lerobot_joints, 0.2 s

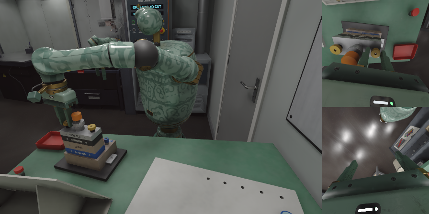R joints 37 102 -7 139 152 -117 85, 294 -362 186, 0 0 -100, 0 100 0, 110. L joints 125 16 -120 60 -89 102 32, 610 155 187, 0 0 -100, 47 -88 0, 31. Torso joints 290. Base. Camera 659 780 497, -54 -72 -44, -79 61 -2
{"right_j1.pos": 36.8, "right_j2.pos": 102.0, "right_j3.pos": -7.4, "right_j4.pos": 138.5, "right_j5.pos": 151.9, "right_j6.pos": -117.2, "right_j7.pos": 85.1, "right_grip.pos": 100, "left_j1.pos": 124.7, "left_j2.pos": 16.2, "left_j3.pos": -119.8, "left_j4.pos": 60.0, "left_j5.pos": -89.4, "left_j6.pos": 102.1, "left_j7.pos": 31.9, "left_grip.pos": 28, "t1.pos": 289.9, "forward.pos": 0.0, "left.pos": 0.0, "turn_left.pos": 0.0}

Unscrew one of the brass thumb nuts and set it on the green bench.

{"right_j1.pos": 36.8, "right_j2.pos": 102.0, "right_j3.pos": -7.3, "right_j4.pos": 138.5, "right_j5.pos": 151.9, "right_j6.pos": -117.2, "right_j7.pos": 85.1, "right_grip.pos": 100, "left_j1.pos": 124.5, "left_j2.pos": 16.0, "left_j3.pos": -119.6, "left_j4.pos": 59.7, "left_j5.pos": -89.7, "left_j6.pos": 102.4, "left_j7.pos": 2.8, "left_grip.pos": 28, "t1.pos": 289.9, "forward.pos": 0.1, "left.pos": 0.0, "turn_left.pos": 0.0}
